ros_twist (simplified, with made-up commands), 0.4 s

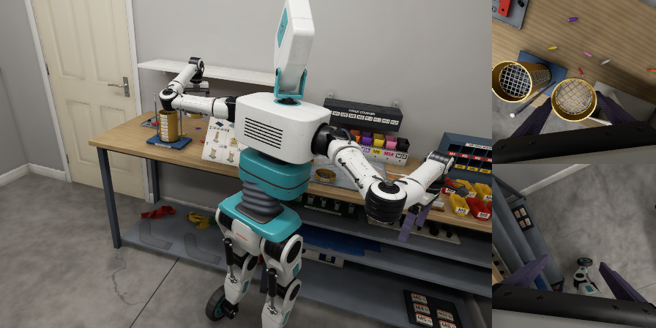R 130 -521 113, 0 0 -100, -99 13 0, 128. L 183 645 208, 0 0 -100, 81 -58 0, 105. Base. Camera -881 -594 750, 69 56 -46, 65 -75 7

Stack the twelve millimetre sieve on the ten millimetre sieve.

right_twist: {linear: {x: 0.000, y: 0.000, z: 0.000}, angular: {x: 0.00, y: 0.00, z: 0.00}}
right_gripper: {position: 0.128}
left_twist: {linear: {x: -0.220, y: -0.014, z: 0.065}, angular: {x: 0.01, y: 0.02, z: 0.47}}
left_gripper: {position: 0.093}
cmd_vel: {linear: {x: 0.000, y: 0.000}, angular: {z: 0.000}}
